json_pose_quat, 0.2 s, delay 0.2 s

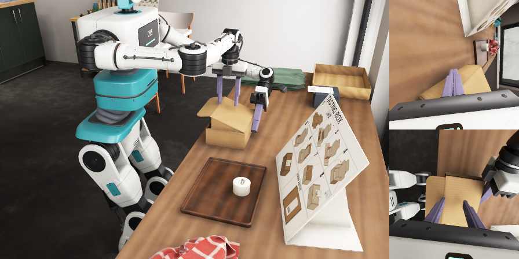R 433 79 131, -1 0 -100, 99 -12 -1, 57. L 548 56 30, -10 -78 -61, -8 -61 79, 0. Base. Camera 608 -1210 685, -21 86 -47, 97 23 -1
{"right": {"position": [0.433, 0.079, 0.131], "rotation": [0.005, -0.749, -0.663, 0.005], "gripper": 0.057}, "left": {"position": [0.548, 0.056, 0.030], "rotation": [0.438, 0.896, -0.060, -0.028], "gripper": 0.000}, "base": [0.000, 0.000, 0.000]}

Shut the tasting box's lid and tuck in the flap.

{"right": {"position": [0.435, 0.079, 0.121], "rotation": [0.112, -0.740, -0.656, 0.101], "gripper": 0.062}, "left": {"rotation": [0.438, 0.896, -0.060, -0.029], "gripper": 0.005}}
